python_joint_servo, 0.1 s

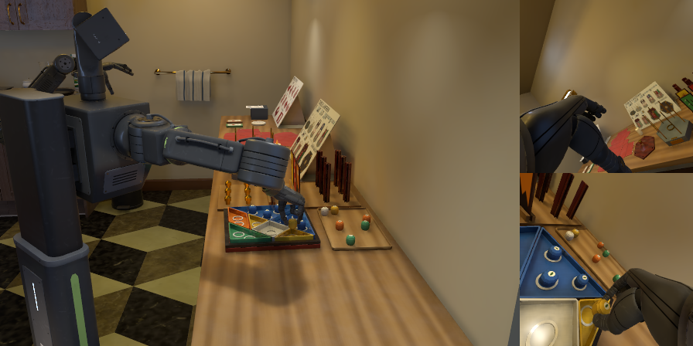R joints 90 85 -112 134 32 -77 100, 413 -367 73, 4 -3 -100, 80 -60 5, 13, tips 13 21 104, 12 55 105, 5 38 52, -9 36 47, -18 35 43. L joints 141 114 -98 119 106 -58 -11, 397 430 397, 61 -22 -76, -72 26 -64, 81, tips 13 10 103, 18 -89 104, 3 -90 105, -11 -90 102, -24 -88 86. Torso joints 685. Base. Camera -541 -1108 606, 70 64 -31, 67 -74 0
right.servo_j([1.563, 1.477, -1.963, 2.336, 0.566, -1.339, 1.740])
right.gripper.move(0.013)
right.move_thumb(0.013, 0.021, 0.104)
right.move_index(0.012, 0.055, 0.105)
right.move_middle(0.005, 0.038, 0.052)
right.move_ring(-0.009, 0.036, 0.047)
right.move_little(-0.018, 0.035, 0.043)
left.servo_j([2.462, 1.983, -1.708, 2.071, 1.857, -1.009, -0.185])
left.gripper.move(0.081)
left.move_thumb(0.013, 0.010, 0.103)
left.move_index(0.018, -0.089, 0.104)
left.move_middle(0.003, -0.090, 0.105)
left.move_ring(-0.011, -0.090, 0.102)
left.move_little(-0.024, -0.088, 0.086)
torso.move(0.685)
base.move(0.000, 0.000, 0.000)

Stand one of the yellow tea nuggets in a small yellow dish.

right.servo_j([1.530, 1.460, -1.982, 2.313, 0.527, -1.313, 1.772])
right.gripper.move(0.000)
right.move_thumb(0.014, 0.032, 0.102)
right.move_index(0.014, 0.044, 0.102)
right.move_ring(-0.009, 0.035, 0.047)
